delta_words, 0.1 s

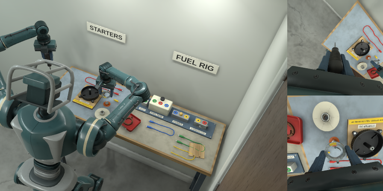R -119 1291 1192, 0 100 1, -97 0 25, 59. L -456 1108 1268, 1 100 -1, 100 -1 8, 29. Base. Camera 1387, 6 73 68, 100 -9 0

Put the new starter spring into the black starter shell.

R left 55 away 31 cw 6 close 6 L right 0 tipaway 0 close 29 B500500500
